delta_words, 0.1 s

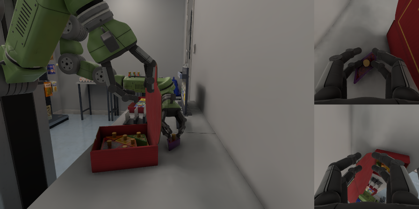R -39 54 384, 44 85 29, -85 50 -17, 24, tips 18 -20 146, 18 20 147, -18 20 147, -18 -20 146. L 70 264 640, 11 66 -74, -99 0 -15, 24, tips 18 20 147, 18 -20 147, -18 -20 146, -18 20 146. Base. Camera 1083, 0 23 97, 100 -1 0

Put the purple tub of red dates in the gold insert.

R right 0 open 1t500500500i500500499m500500501r500500500 L right 0 close 11t500494500i500506500m500504500r500495500
